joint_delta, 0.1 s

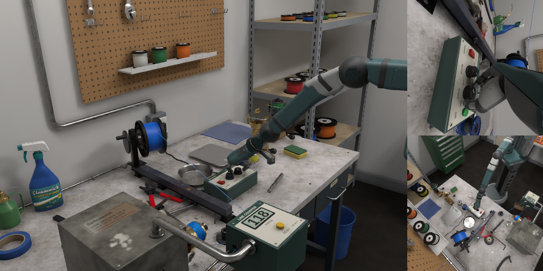R joints -39 81 58 -3 -49, 646 456 879, 50 -18 -85, 23 97 -7, 22, tips 16 21 124, 15 72 125, 6 43 71. Torso joints 811. Base. Camera -545 971 1546, 89 -28 -37, -31 -95 -3

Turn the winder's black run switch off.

R503479508520559499t499501501i500500500m500501503 B500500500
